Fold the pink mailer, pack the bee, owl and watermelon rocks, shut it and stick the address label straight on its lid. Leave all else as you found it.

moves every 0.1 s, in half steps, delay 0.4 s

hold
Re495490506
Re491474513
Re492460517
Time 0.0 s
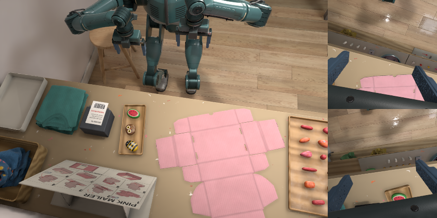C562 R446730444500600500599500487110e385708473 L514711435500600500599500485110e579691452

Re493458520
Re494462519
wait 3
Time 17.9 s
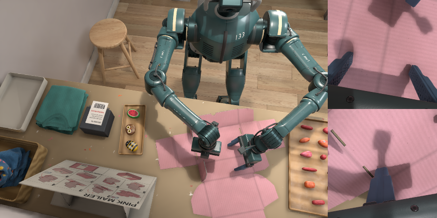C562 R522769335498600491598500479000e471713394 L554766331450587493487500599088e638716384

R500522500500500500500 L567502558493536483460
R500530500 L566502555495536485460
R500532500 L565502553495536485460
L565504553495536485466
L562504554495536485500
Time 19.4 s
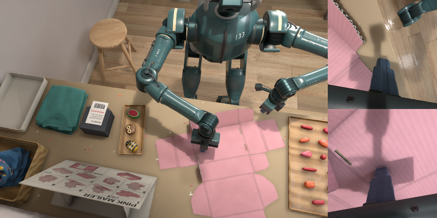C562 R522774339496598482598500479000e465714395 L590768385490599503576506565000e667712406

L481504494
hold
hold
L500502497
hold
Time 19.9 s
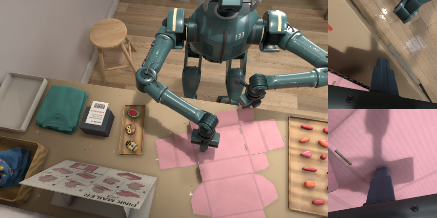C562 R522774339496598482598500479000e465714395 L575771388500600500589500546000e649709391

L501504496
L500504494
hold
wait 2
L502502474e500492500
L503504452e499494499
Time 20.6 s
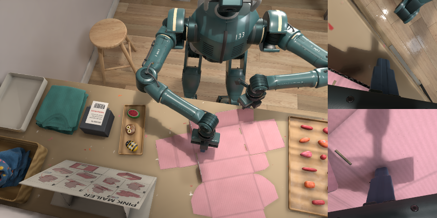C562 R522774339496598482598500479000e465714395 L575771387500600500589500546000e650710391

L504504442500498500500e497500497
L508506443e497506497
L513504444
L514502445
L507500442
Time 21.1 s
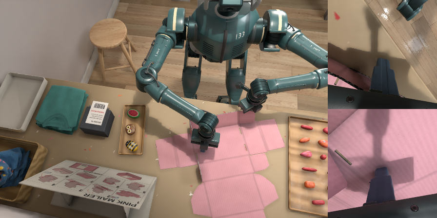C562 R522774339496598482598500479000e465714395 L575771379500600500588500547000e649709391

L496496439
L477480442499500504500
L463466448498500509500
L457472461498500511500
L455488473498500514500
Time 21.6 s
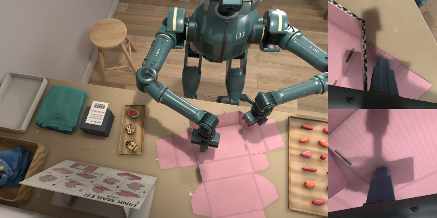C562 R522774339496598482598500479000e466714395 L577770364499600500588500547000e647710389

L447508487498500517500
L442522499497500519500
L444530514498500514500
L453528525499500510500
L463524532e487504494
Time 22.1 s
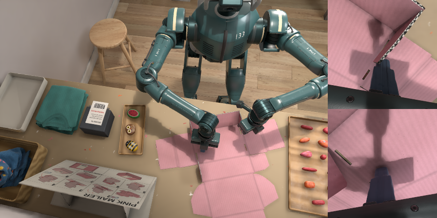C562 R522774339496598482598500479000e465714395 L565765356487599499588512547000e641710385

L476516527
L487508515
hold
hold
hold
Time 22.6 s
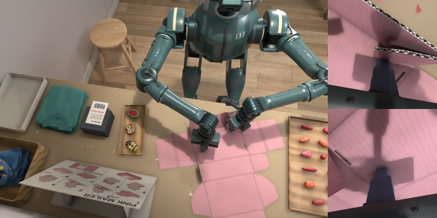C562 R522774339496598482598500479000e465714395 L553771362480598497586519547000e637713383

L519496461500500500500
L539490427501500496500
L544490427503500481500
L541492440504500471500
L550494445504500474500
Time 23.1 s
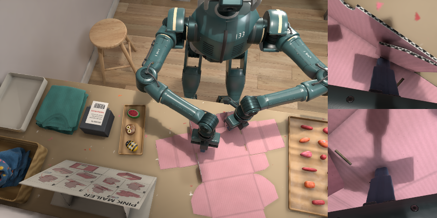C562 R522774339496598482598500479000e465714395 L554771360480598497586519546000e637713383

L567496444503500481500
L577498445501500490500
L584498446
L589500449
L584502452
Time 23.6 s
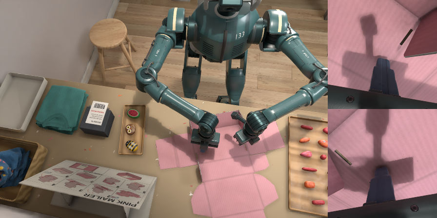C562 R522774339496598482598500479000e465714395 L568768343499600500588501547000e633711382

L569518460
L548534471e510508504
L525538485
L505528494
L500516497
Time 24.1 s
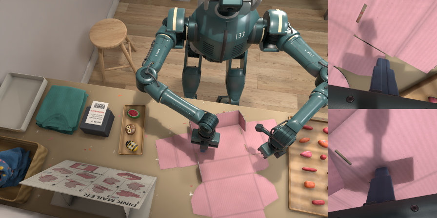C562 R522774339496598482598500479000e465714395 L590768330500600500588500547000e641712385

hold
L500508497
hold
L497508497
L487506496
R500534500 L476506497
L477506498
